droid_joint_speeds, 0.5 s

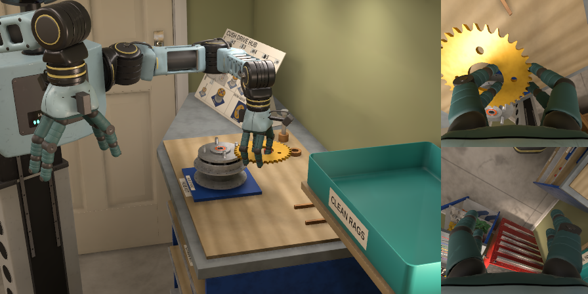R joints 132 17 -126 49 -47 102 114, 561 -191 372, 0 0 -100, 0 100 0, 112, tips 19 -66 131, 19 66 131, -19 66 131, -19 -66 131. L joints 73 78 -67 107 -92 96 -38, 438 382 146, 1 0 -100, 40 -92 1, 45, tips 19 30 130, 19 -31 131, -19 -30 131, -19 31 131. Torso joints 717. Base. Camera 1361 -612 785, -66 62 -41, 68 73 0

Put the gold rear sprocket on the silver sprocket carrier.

[-0.01, -0.01, 0.00, -0.01, 0.00, 0.00, 0.00, 0.00, 0.000, 0.000, 0.000, 0.000, 0.000, 0.000, 0.000, 0.000, 0.000, 0.000, 0.000, 0.000, 0.03, 0.50, 0.12, 0.61, 0.29, 0.02, 1.12, 0.73, 0.000, 0.000, 0.000, 0.000, 0.000, 0.000, 0.000, 0.000, 0.000, 0.000, 0.000, 0.000, 0.000, 0.000, 0.000, 0.000]
